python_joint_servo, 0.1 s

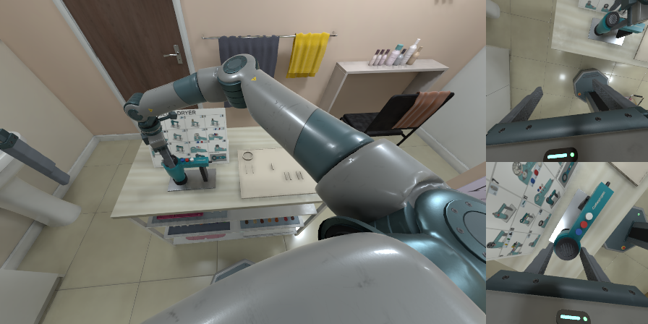R joints 92 -2 -111 65 -79 72 151, 667 85 1023, 0 0 -100, -100 -7 0, 68. L joints -26 131 33 123 121 -71 49, 463 330 1275, 0 0 -100, 0 -100 0, 128. Torso joints 863. Base. Head -24 52. Camera 125 -27 1581, 56 -25 -79, -40 -91 0
right.servo_j([1.609, -0.035, -1.938, 1.136, -1.374, 1.257, 2.630])
right.gripper.move(0.068)
left.servo_j([-0.453, 2.282, 0.568, 2.155, 2.111, -1.237, 0.853])
left.gripper.move(0.128)
torso.move(0.863)
base.move(0.000, 0.000, 0.000)
head.move(-0.416, 0.905)

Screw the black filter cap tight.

right.servo_j([1.609, -0.036, -1.938, 1.134, -1.373, 1.257, 2.629])
right.gripper.move(0.073)
